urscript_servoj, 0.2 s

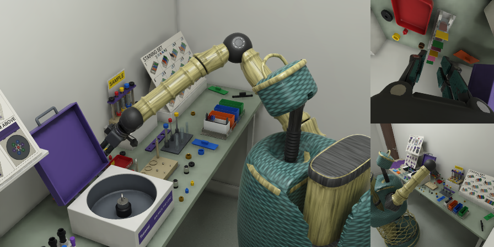R joints 130 1 62 99 -94 -45 77, 730 292 927, 57 29 -77, -46 89 0, 36. Torso joints 432. Base. Camera -598 977 1922, 66 -55 -52, -65 -76 -2
servoj([2.2729, 0.0165, 1.0748, 1.7328, -1.6339, -0.7780, 1.3510])
rq_move(172)
set_torso([0.432])
set_base([0.000, 0.000, 0.0000])

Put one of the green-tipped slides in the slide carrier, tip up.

servoj([2.2682, 0.0096, 1.0645, 1.7372, -1.6495, -0.7692, 1.3698])
set_base([0.000, 0.000, -0.0003])
